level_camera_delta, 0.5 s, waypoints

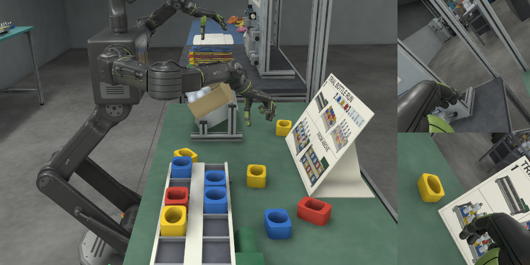R 203 523 1332, 10 99 -6, 90 -7 44, 68, tips 15 5 125, 24 88 126, 7 89 125, -10 40 66, -22 39 60. L 65 317 1943, 30 95 10, -90 31 -30, 96, tips 15 12 123, 21 -106 124, 4 -106 125, -13 -107 122, -28 -104 102. Base. Camera 654, -1 39 92, 100 2 0

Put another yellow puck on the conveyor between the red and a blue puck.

R573505599507544504501t500500500i500499500m500500501r500500499l500500500 L501500501500500500500 B500500500
